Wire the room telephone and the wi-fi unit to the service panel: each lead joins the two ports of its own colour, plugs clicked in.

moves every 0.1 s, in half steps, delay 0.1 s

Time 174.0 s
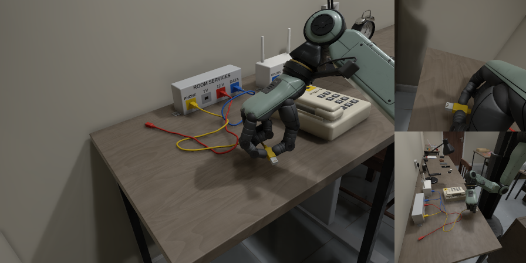C531 R527590375496598483401493486002t522541628i525570631m508554576r486552567e598569325

R506454584558490523500t501516492i502485491
R512458583554488522500t502518491i503483490
R520466585549488518500
R528474587546488516500
R535478589542488513500t502517491
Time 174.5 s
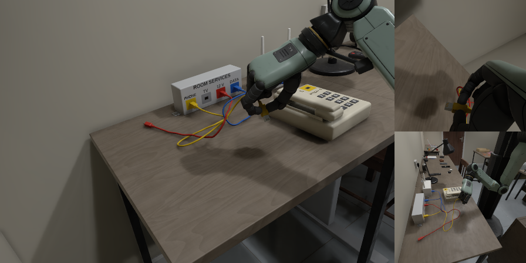C531 R529578400475591532406484470001t522541628i527569631m508554576r486552567e599569326

R540480588538488512500t502515492i500485491
R542482587536488511500
R545486583534488511500t501512494i498488493
R552490579531490510500t500508496i495492496
R560496575527492507500
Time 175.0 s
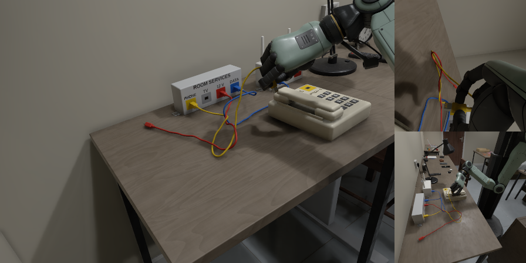C531 R539572425459571557412487453001t522541629i529569631m508554576r486552567e600568334

R564502565521492505500
R568506558516492504500t502509496i502491495
R571506555514494503500t502508496i502492495
R571508553514494503500t502510495i502490494
R565518545512494503500t501509496i501491495
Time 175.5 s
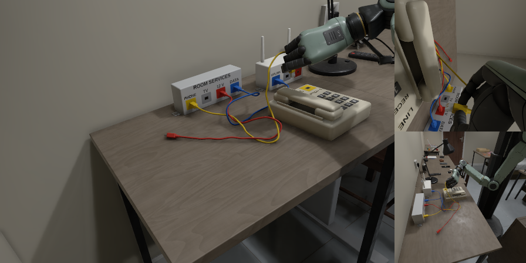C531 R557571444450556566417491444002t522541629i525569631m508554576r486552567e604566345

R557526537508494502500
R541526525504496501500t501508497i501492496
R525524515502498499500
R509516504500498498500
R502504500
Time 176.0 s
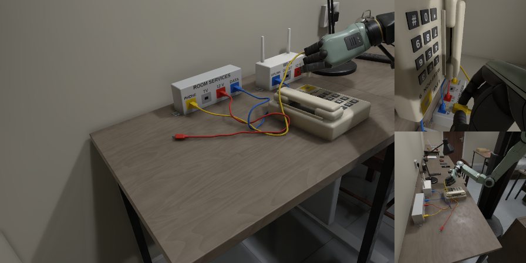C531 R570577453445550567421494439002t522541629i524569631m508554576r486552567e609563353

hold
hold
R500508500498502500500
R500518500496502499500
R500524498496500501500
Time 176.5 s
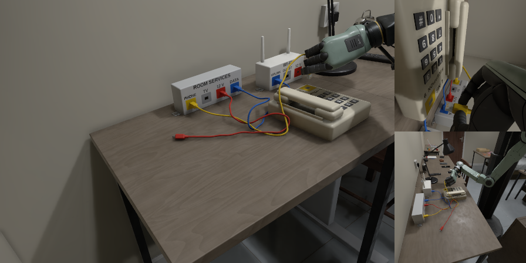C531 R570578453445551566421494439002t522541629i524569631m508554576r486552567e609563353

R502526499494500500500
R502524499
R502518500
R500512500
R500508500
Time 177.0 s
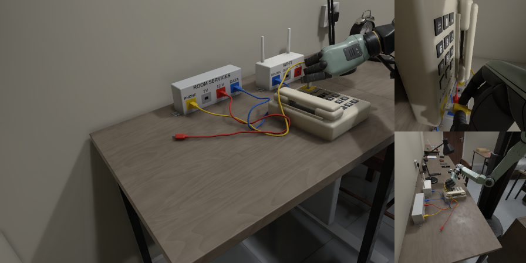C531 R570585453445553565421491440002t522541629i524569631m508554576r486552567e609563353

R500506500
R500506498t501509496i502490495
R500506500498500500500t501510495i502489493r500500501
Rt502512494i503487492
Rt502514494i503486492
